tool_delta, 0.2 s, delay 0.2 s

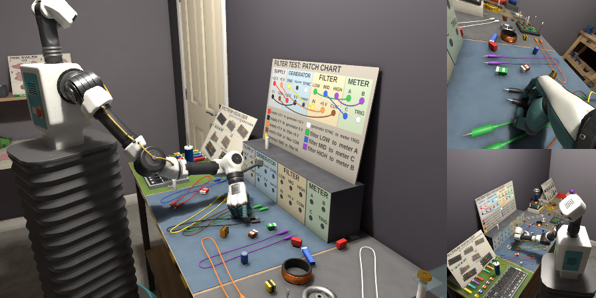R 73 636 1089, 31 95 -6, -18 0 -98, 12, tips 17 28 106, 18 67 107, 7 43 69, -10 40 60, -22 40 55. Base. Camera 637, -1 32 95, 100 3 0

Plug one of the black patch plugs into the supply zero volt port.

R500499502490500532502t500498500i500501500m499500505r500500505l500500502 B500500500
